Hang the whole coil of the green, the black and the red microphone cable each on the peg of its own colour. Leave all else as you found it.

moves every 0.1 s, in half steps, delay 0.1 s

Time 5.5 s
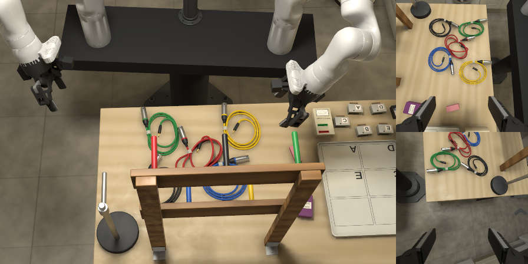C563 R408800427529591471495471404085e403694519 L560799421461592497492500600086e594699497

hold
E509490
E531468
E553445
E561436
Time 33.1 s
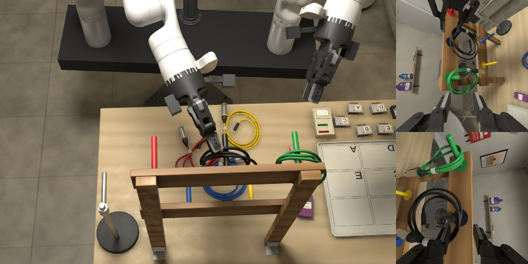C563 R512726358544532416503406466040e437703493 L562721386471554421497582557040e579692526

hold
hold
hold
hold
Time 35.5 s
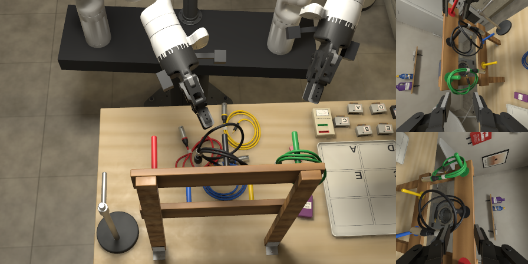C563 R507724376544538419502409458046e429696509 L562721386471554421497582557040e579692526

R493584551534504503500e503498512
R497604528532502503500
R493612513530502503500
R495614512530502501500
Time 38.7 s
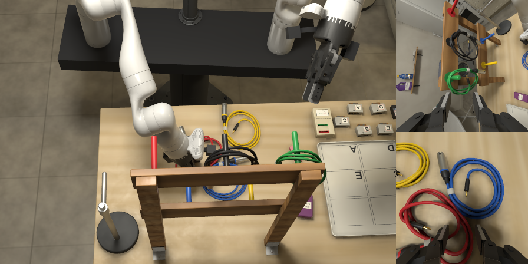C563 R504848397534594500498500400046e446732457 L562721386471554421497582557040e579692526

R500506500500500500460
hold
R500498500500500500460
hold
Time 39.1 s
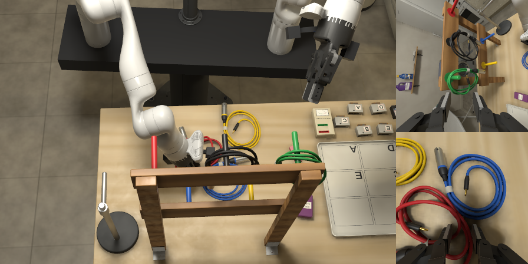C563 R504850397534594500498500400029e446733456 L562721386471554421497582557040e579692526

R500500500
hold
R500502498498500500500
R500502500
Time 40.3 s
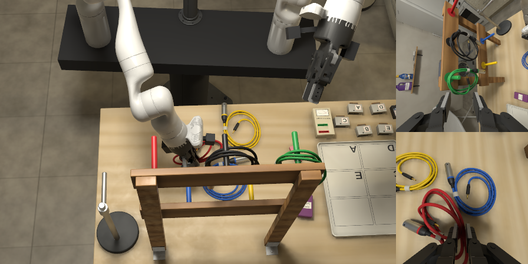C563 R504832401534594491499491400013e442717471 L562721386471554421497582557040e579692526

R490396527478498500500e480434594
R488394521478498502500
R487392513476498500500
R482392502474498500500
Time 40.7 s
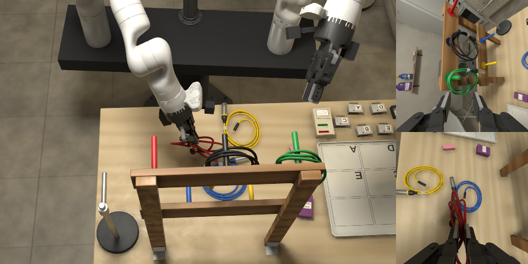C563 R502811406534591477500476403010e439706487 L562721386471554421497582557040e579692526

R477394492474498500500
R474394484474498500500
R472396478474498500500
R472396474474498500500
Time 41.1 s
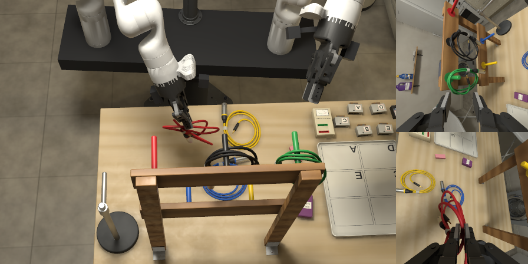C563 R496785404535584458502454411008e429697505 L562721386471554421497582557040e579692526

R469396473474498500500
R469396473474498498500
R472396474472498499500
R470398475472498499500
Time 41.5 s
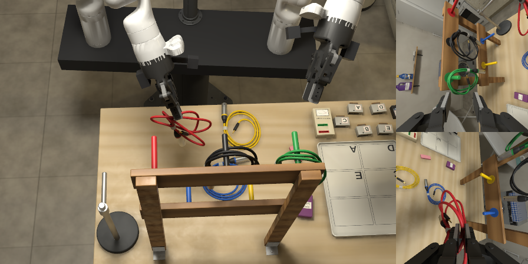C563 R490762398536574443503438422009e423694514 L562721386471554421497582557040e579692526

R471396472472498499500
R473396468472498499500
R477400464474498498500
R478402458476498498500
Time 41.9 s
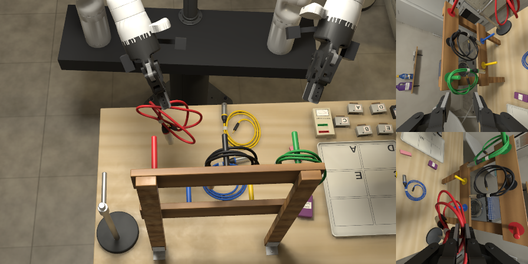C563 R484742393538562431504424435009e419693519 L562721386471554421497582557040e579692526

R482406453480500498500
R486418451484500497500
R490442461488500499500
R496464472490498499500
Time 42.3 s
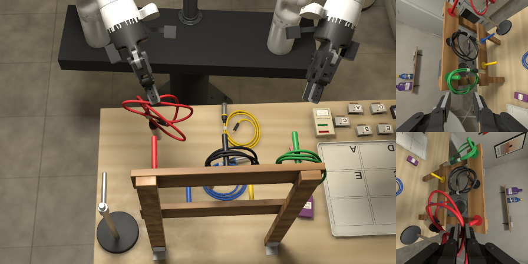C563 R479720382539550423503415447009e420694515 L562721386471554421497582557040e579692526

R499480488
R500494496498500500500
hold
hold
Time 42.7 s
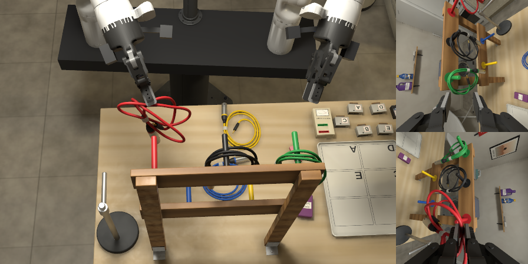C563 R479716379540547421504414450009e420694514 L562721386471554421497582557040e579692526

hold
hold
hold
hold
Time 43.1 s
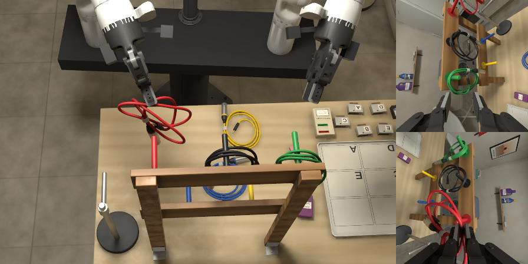C563 R479716379540547421504414450009e420694514 L562721386471554421497582557040e579692526

hold
R492498479
R484498457498500498500e513506471
R479504444
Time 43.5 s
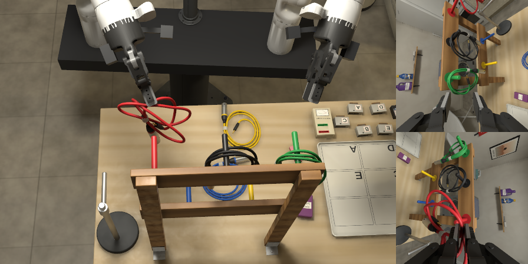C563 R479716378540547421504413450009e420694513 L562721386471554421497582557040e579692526

R487502441
R494500438
R498506438
R501512444
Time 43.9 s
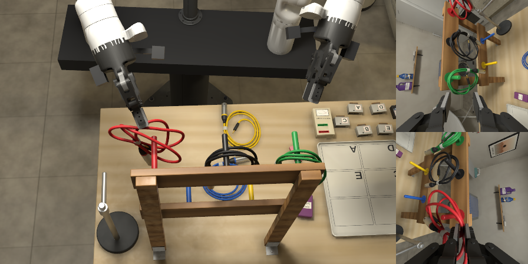C563 R476716365540547421503413450009e423697501 L562721386471554421497582557040e579692526

R500518454
R500526474
R499530488500500500531
R500520498 L500500500
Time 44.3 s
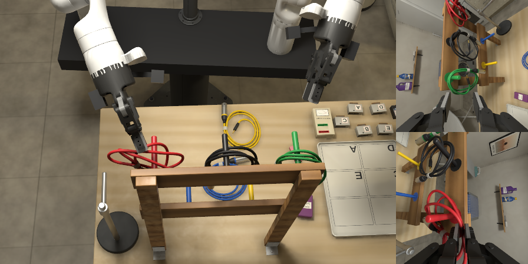C563 R476721355540547421503414450009e425701492 L562721386471554421497582557040e579692526

R500508500
R500502502
R500502502
hold
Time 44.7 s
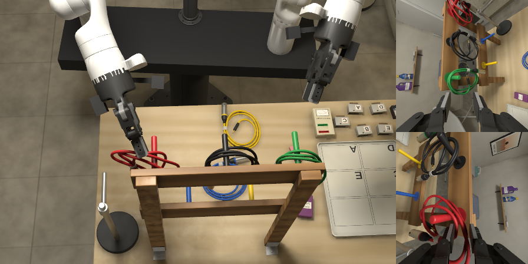C563 R476723355540547421503413450033e424701492 L562721386471554421497582557040e579692526

hold
hold
hold
hold
